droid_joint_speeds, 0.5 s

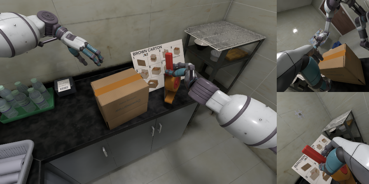R joints 53 47 -51 117 3 -50 134, 761 -104 270, 56 73 -39, 79 -61 0, 16, tips 21 39 153, 31 75 154, 5 77 154. L joints 101 54 -90 71 146 -82 -104, 737 314 306, 9 -37 -92, 34 88 -33, 90, tips 21 -3 153, 30 -113 155, 6 -113 154. Torso joints 526. Base. Head 6 46. Camera 161 8 702, 69 7 -72, 10 -100 0

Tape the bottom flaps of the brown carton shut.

[0.44, 0.16, -0.45, -0.23, 0.82, 0.39, -0.80, 0.99, 0.000, 0.000, 0.000, 0.000, 0.000, 0.000, 0.000, 0.000, 0.000, 0.00, 0.00, 0.00, 0.00, 0.00, 0.00, 0.00, 0.25, 0.000, 0.000, 0.000, 0.000, 0.000, 0.000, 0.000, 0.000, 0.000, 0.001, 0.000, 0.000, 0.000, 0.00, 0.00]
